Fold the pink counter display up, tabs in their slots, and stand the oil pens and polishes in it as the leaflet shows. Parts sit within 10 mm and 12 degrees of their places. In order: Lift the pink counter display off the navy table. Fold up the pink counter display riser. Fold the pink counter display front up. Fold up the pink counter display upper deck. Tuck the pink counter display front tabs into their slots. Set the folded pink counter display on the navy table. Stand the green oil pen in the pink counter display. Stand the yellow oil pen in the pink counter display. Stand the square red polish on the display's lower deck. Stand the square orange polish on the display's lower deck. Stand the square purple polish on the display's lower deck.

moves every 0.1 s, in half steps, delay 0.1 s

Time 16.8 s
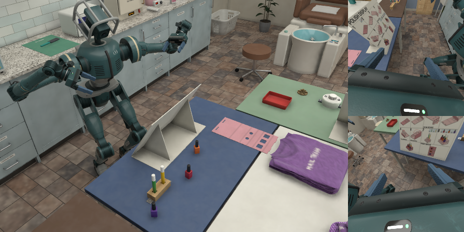C536 R392690581584553511508508401110e285703591 L488687677455545423420519558110e487715765

hold
R500498500 L500498500
R500490500e500490500 L500490500e500490500
R500478500e500478500 L500480500e500480500
R500470500e499468501 L500470500e500470500
R500462500e501464499 L500462500e500462500
R500454500e504460496 L500452500e500452500
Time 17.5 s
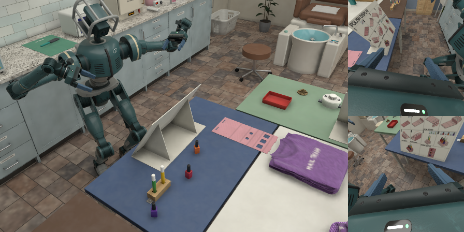C536 R392685581584553511508508401110e286697590 L488681677455545423420519558110e487709765

R500446500e506456494 L500444500e501444501
R500450500e503456497 L500450500e501450501
R500460500e501460499 L500462500e500462500
R500462500e500464500 L500464500e500464500
R500462500e501464499 L500462500e500462500
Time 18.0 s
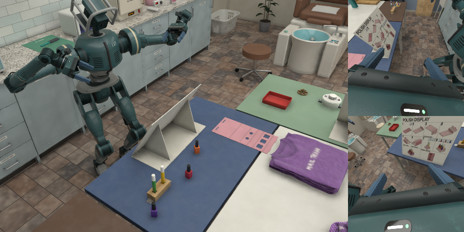C536 R392673581584553511508508401110e287686590 L488669677455545423420519558110e488697765

R500462500e500462500 L500462500e500462500
R500464500e499462501 L500464500e500464500
R500466500e499464501 L500466500e500466500
R500470500e499466501 L500468500e500470500
R500470500e500468500 L500470500e499470499
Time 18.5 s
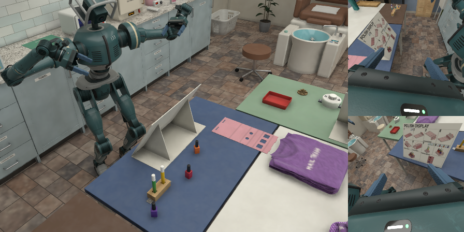C536 R392663581584553511508508401110e286676590 L488659677455545423420519558110e488687765

R500462500e500462500 L500464500e499464499
R500454500e501456499 L500454500e500454500
R500456500e500454500 L500456500e500456500
R500458500e499456501 L500458500e500458500
R500460500e499456501 L500460500e500460500
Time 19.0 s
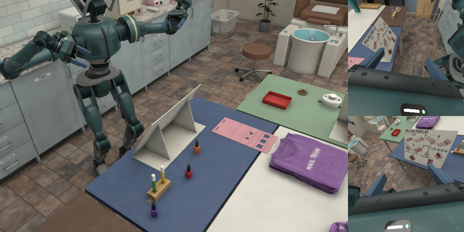C536 R392652581584553511508508401110e286665590 L488649677455545423420519558110e487676765

R500458500e500460500 L500458500e500458500
R500458500e500458500 L500458500e500458500
R500458500e500458500 L500458500e500458500
R500460500e500460500 L500460500e500460500
R500460500e500460500 L500460500e500460500
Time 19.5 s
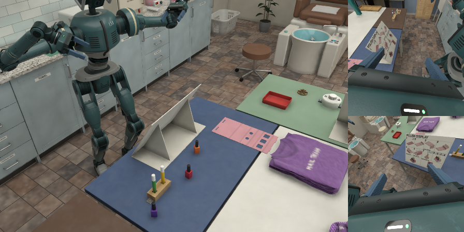C536 R392641581584553511508508401110e286654590 L488637677455545423420519558110e487665765

R500460500e500460500 L500460500e500460500
R500464500e497460503 L500464500e499464499
R500472500e490458507 L500472500e497474497
R500484500e491470506 L500484500
R500492500e499488501 L500494500
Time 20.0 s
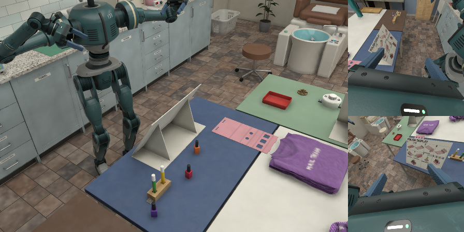C536 R392632581584553511508508401110e285644591 L488628677455545423420519557110e487657765

hold
hold
hold
hold
R500500500 B505501499
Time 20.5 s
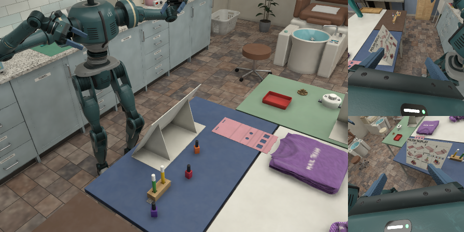C536 R392632581584553511508508401110e285644591 L488628677455545423420519558110e487657765

B515503498
B526506496
B536509495
B545511493
B552512492
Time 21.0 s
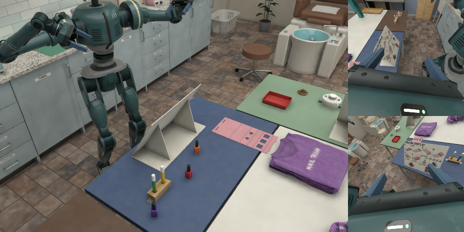C536 R402632572584553510506508401110e296644583 L500628666454545423421519559110e500657754

B558513491
B563514491
B566514490
B567515490
B566515490
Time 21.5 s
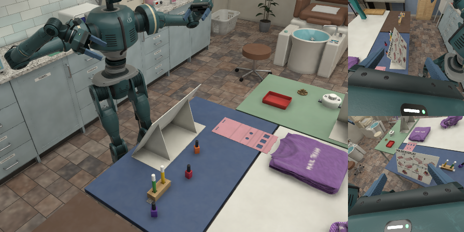C536 R424632549584553507503508400110e318644564 L525628639451545425423519562110e529657727

B564514490
B559513491
B553512492
B545511493
B537508494
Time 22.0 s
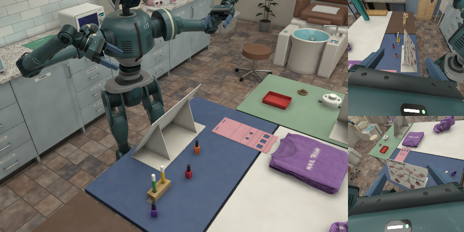C536 R444632527585553504500508400110e338644546 L548628615448545427425519564110e554657703

B528506496
B518504498
hold
hold
hold
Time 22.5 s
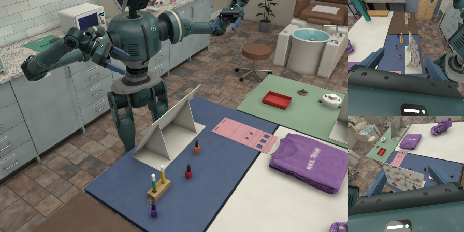C536 R449632522585553503499508400110e343644541 L554628608448545427426519565110e560657696

hold
hold
hold
hold
hold
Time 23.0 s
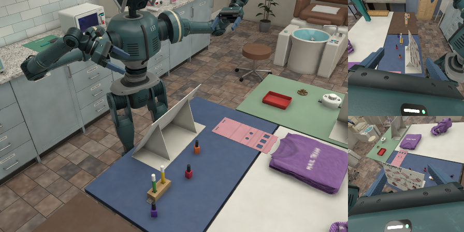C536 R448632522585553503499508400110e343644541 L553628608448545427426519565110e560657696

L511524478503496515474
L522550453504490532500
L532570435507486545500
L535578428509484552500
L539584423509484555500
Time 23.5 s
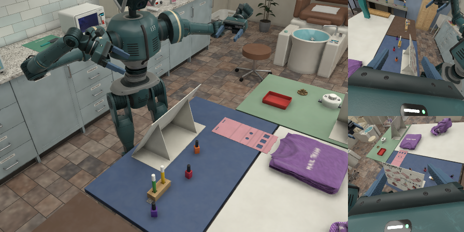C536 R449632522585553503499508400110e343644541 L559641596443532424419492558084e560660695

L540586421507482556500
L543586421510478556500
L546586421514476554500
L549586421520472554500
L550588422526468556500
